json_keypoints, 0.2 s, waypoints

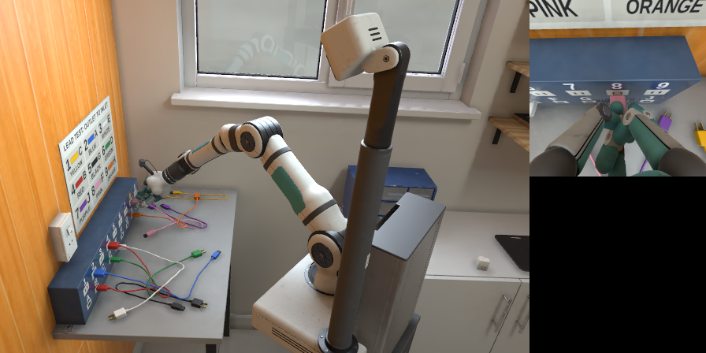R 846 28 104, 61 47 -64, -6 -77 -63, 22, tips 0 24 109, -22 9 81, 15 20 147, 4 -8 128, -24 -7 146. Base. Camera -285 824 944, 51 -71 -48, -80 -60 5
{"arm": {"points": [773.1, -28.4, 180.9, 847.4, 44.5, 117.6, 844.7, 11.8, 90.9], "thumb": [0.0, 23.6, 109.0], "index": [-22.4, 8.8, 81.1], "middle": [14.6, 20.1, 146.6], "ring": [4.0, -7.9, 128.3], "little": [-23.6, -7.5, 146.4]}, "base": [0.0, 0.0, 0.000]}

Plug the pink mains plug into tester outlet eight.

{"arm": {"points": [766.7, -32.9, 179.6, 838.2, 40.5, 112.6, 834.4, 1.5, 83.6], "thumb": [0.0, 28.2, 100.4], "index": [-19.5, 6.9, 93.6], "middle": [14.9, 20.5, 146.6], "ring": [8.2, -11.5, 122.5], "little": [-23.9, -7.1, 146.4]}, "base": [0.1, 0.0, 0.000]}
